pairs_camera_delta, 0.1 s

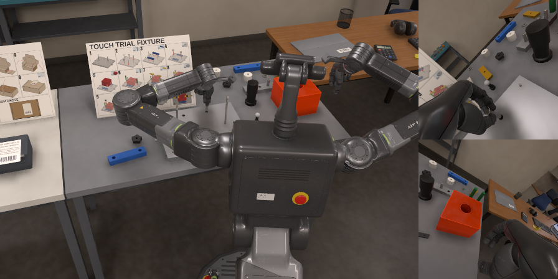R 475 -198 1550, -4 74 67, 4 -67 74, 30, tips 15 25 124, 23 69 125, 6 69 125, -10 40 67, -21 39 59. L -9 -156 1690, -4 74 67, 4 67 -74, 4, tips 16 -37 124, 24 -55 125, 6 -56 126, -10 -42 56, -22 -42 51. Base. Camera 1084, 4 -74 -67

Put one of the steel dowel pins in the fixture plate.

R: position x=+0 y=+0 z=+0 thumb thumb_x=+0 thumb_y=+0 thumb_z=+0 index index_x=+0 index_y=+0 index_z=+0 middle middle_x=+0 middle_y=+0 middle_z=+0 ring ring_x=+0 ring_y=+0 ring_z=+0 little little_x=+0 little_y=+0 little_z=+0 | L: position x=-1 y=+2 z=+1 rotation rx=+0.1 ry=-0.3 rz=+0.4 grip=-4 thumb thumb_x=+0 thumb_y=-8 thumb_z=-2 index index_x=-1 index_y=+3 index_z=-1 middle middle_x=+0 middle_y=+5 middle_z=-2 ring ring_x=+0 ring_y=+0 ring_z=+0 little little_x=+0 little_y=+0 little_z=+0
